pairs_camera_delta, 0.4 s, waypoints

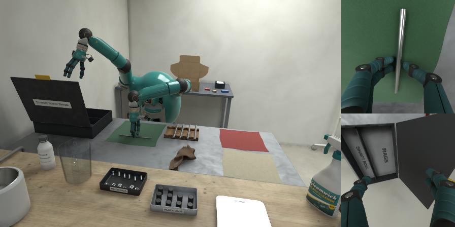R -546 -217 1246, -32 94 14, -15 10 -98, 120, tips 0 -69 145, 12 68 147, -12 68 146. L -217 124 1330, -3 94 35, -14 34 -93, 20, tips 0 19 145, 12 -18 146, -12 -18 146. Base. Camera 621, 3 -93 -36

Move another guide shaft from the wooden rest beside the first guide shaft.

R: position x=+0 y=+0 z=+0 thumb thumb_x=+0 thumb_y=+0 thumb_z=+0 index index_x=+0 index_y=+0 index_z=+0 middle middle_x=+0 middle_y=+0 middle_z=+0 | L: position x=+5 y=-22 z=-7 rotation rx=-0.1 ry=+1.4 rz=+0.6 grip=+1 thumb thumb_x=+0 thumb_y=+1 thumb_z=+0 index index_x=+0 index_y=+0 index_z=+0 middle middle_x=+0 middle_y=+0 middle_z=+0 | base forward=+0 left=+0 turn_left=+0.0
